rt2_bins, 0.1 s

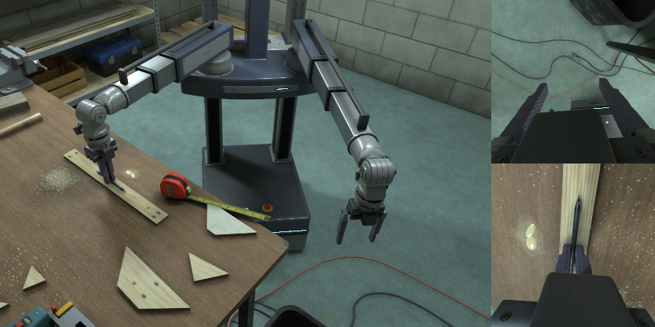R 504 -515 25, 0 0 -100, 71 -71 0, 7. L 793 169 25, 0 0 -100, 0 -100 0, 80. Camera 1429 -214 862, -75 10 -65, 11 99 2

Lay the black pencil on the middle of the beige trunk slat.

0 128 128 128 128 128 128 159 128 128 128 128 128 128 0
